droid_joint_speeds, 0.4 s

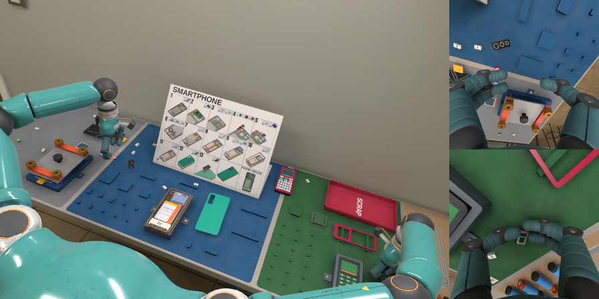R joints 105 94 -99 64 113 -72 30, 509 -600 1, 1 1 -100, 76 -65 1, 6, tips 0 -13 129, 12 6 130, -12 14 131. L joints 115 81 -79 92 104 -93 52, 537 323 109, -4 1 -100, -96 -27 4, 47, tips 0 33 130, 12 -32 131, -12 -32 131. Torso joints 379. Base. Camera -161 -262 881, 73 20 -65, 34 -94 9

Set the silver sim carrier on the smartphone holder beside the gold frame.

[0.06, 0.02, 0.04, -0.01, -0.03, -0.10, 0.00, 1.00, 0.000, 0.000, 0.000, 0.000, 0.000, 0.000, 0.000, 0.000, 0.000, 0.00, 0.00, 0.00, 0.00, 0.00, 0.00, 0.00, 0.62, 0.000, 0.000, 0.000, 0.000, 0.000, 0.000, 0.000, 0.000, 0.000, 0.000, 0.000, 0.000, 0.000]
